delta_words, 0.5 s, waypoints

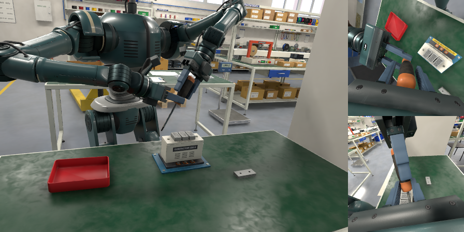R 30 217 739, 81 36 46, 52 -11 -84, 26. L 46 192 751, -43 83 -37, 63 56 53, 50. Base. Camera 470, 3 35 94, 100 -8 0

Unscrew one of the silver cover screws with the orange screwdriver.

R right 0 tipaway 0 close 26 L right 0 close 50 B500500500
